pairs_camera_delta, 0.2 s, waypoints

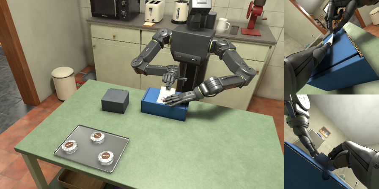R 139 -33 1087, -31 85 -42, -14 -48 -87, 0, tips 13 34 105, 20 44 105, 5 45 105, -9 36 47, -18 35 43. L 192 66 1061, -28 79 55, 96 24 13, 27, tips 47 -87 62, 23 -122 79, 4 -132 82, -15 -123 81, -33 -101 74. Base. Camera 697, 2 -82 -57

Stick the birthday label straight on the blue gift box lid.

R: position x=+0 y=+0 z=+0 rotation rx=+0.3 ry=-0.4 rz=-0.5 grip=+1 thumb thumb_x=+0 thumb_y=-1 thumb_z=-1 index index_x=+0 index_y=+3 index_z=+0 middle middle_x=+0 middle_y=+3 middle_z=+0 ring ring_x=+0 ring_y=+0 ring_z=+0 little little_x=+1 little_y=-1 little_z=+1 | L: position x=+1 y=+5 z=+3 rotation rx=-0.1 ry=+0.6 rz=-0.7 grip=-3 thumb thumb_x=+0 thumb_y=+1 thumb_z=+1 index index_x=-1 index_y=+1 index_z=-1 middle middle_x=-1 middle_y=+7 middle_z=+7 ring ring_x=+0 ring_y=+3 ring_z=+4 little little_x=-1 little_y=-2 little_z=-3 | base forward=+0 left=+1 turn_left=+0.0
